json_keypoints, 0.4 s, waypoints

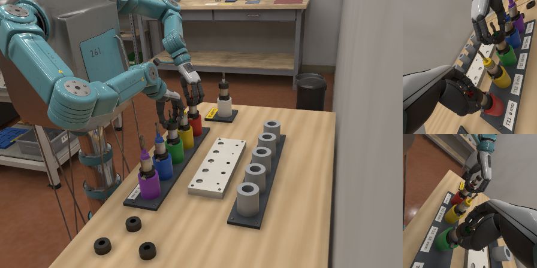R 322 5 161, 0 0 -100, 34 94 0, 38, tips 16 20 124, 25 72 125, 6 73 126. L 324 205 153, 0 1 -100, -85 53 1, 33, tips 15 -23 124, 24 -72 125, 6 -71 125. Base. Camera 805 -1007 702, -31 83 -47, 95 32 -6
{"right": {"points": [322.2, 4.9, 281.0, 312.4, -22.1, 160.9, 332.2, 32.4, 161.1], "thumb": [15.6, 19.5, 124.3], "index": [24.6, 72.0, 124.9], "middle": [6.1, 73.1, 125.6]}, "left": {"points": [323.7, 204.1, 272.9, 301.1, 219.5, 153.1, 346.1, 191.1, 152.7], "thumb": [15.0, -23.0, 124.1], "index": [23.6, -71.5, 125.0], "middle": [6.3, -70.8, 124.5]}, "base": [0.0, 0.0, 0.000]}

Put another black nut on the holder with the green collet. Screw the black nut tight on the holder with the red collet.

{"right": {"points": [321.8, -1.2, 324.5, 308.6, -37.0, 204.3, 335.0, 35.6, 204.6], "thumb": [15.6, 10.9, 123.8], "index": [23.6, 83.4, 125.5], "middle": [6.1, 83.7, 125.1]}, "left": {"points": [323.8, 204.4, 271.9, 316.6, 223.0, 152.0, 330.0, 187.2, 151.8], "thumb": [18.0, -53.1, 114.0], "index": [22.4, -55.1, 121.0], "middle": [6.0, -56.4, 119.5]}}
